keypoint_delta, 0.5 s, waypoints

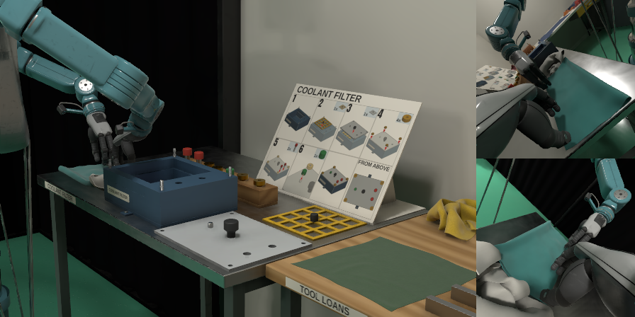R -314 482 1808, -1 100 1, -61 -2 79, 42, tips 16 18 124, 21 75 126, 4 75 125. L -406 482 1945, 2 100 -2, -62 2 79, 42, tips 15 -18 125, 21 -75 125, 4 -75 126. Base. Camera 511, 0 24 97, 100 0 0

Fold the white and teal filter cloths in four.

R500509501497501505503501498t500500500i500501500m500500500 L499508499498499504504499497t500500500i500499500m500499500 B500500500
